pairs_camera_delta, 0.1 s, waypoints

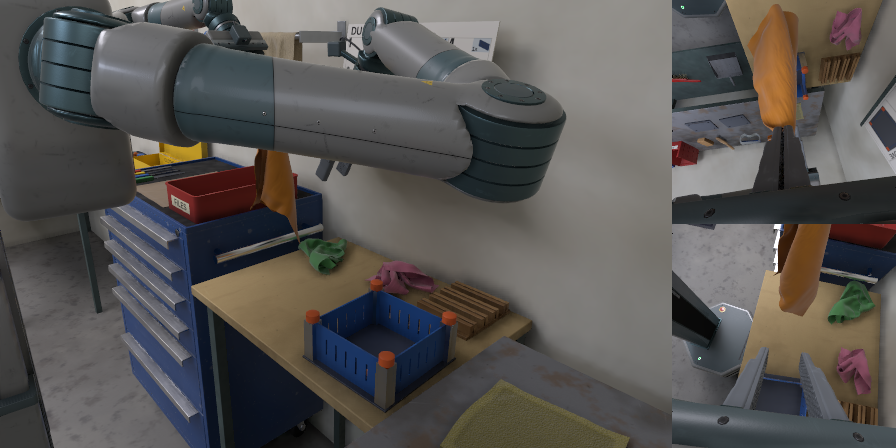R -4 -99 898, -34 71 62, 71 -25 66, 42. L -149 -259 1013, 47 85 -24, 74 -23 63, 2. Base. Camera 1428, 1 -93 -36

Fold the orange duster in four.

R: position x=+1 y=+0 z=-1 | L: position x=+0 y=+0 z=-1 rotation rx=-0.1 ry=+0.4 rz=+0.1 grip=-1 | base forward=+0 left=+0 turn_left=+0.0
